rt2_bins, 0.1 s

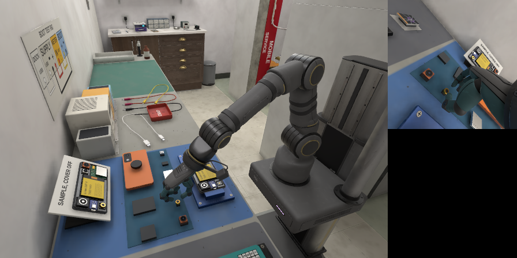R 531 83 21, 0 0 -100, 100 0 0, 9, tips 14 24 91, 14 55 92, 6 36 62. Base. Camera 616 469 503, -27 -80 -54, -95 32 1

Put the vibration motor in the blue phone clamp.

0 128 128 126 128 128 128 226 128 128 128 128 128 128 128 128 128 128 128 128
